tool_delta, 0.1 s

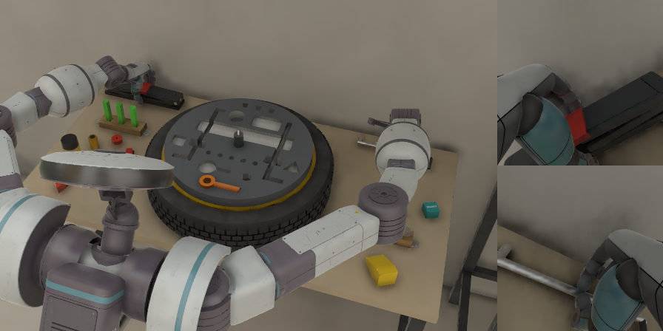R 493 1350 1453, -1 100 0, 46 1 89, 0, tips 23 45 133, 28 71 136, 9 54 80. L -376 1322 1747, 8 97 23, -32 24 -92, 68, tips 21 -14 153, 30 -102 155, 6 -102 155. Base. Camera 1359, 0 70 72, 100 0 0

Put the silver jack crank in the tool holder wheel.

R504498458499499501501t504516492i503484489m500502498 L500500499500500500501t500500500i500500500m500500500 B500500500
